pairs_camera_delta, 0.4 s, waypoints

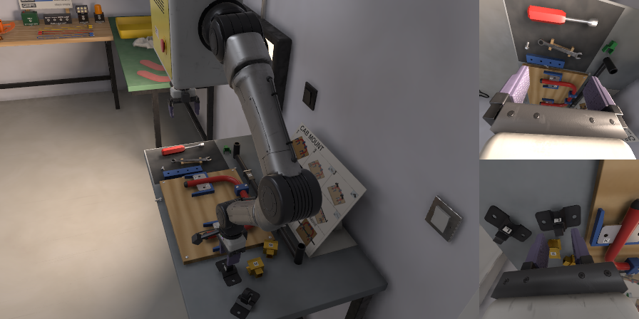R -31 288 1155, -6 81 59, -45 -55 70, 40. L -227 -195 1566, -1 88 47, 94 -16 32, 94. Base. Camera 993, 6 -81 -58

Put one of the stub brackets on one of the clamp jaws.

R: position x=-4 y=+40 z=+29 rotation rx=-0.6 ry=+0.1 rz=-0.2 | L: position x=+0 y=+0 z=+0 | base forward=+0 left=+0 turn_left=+0.0
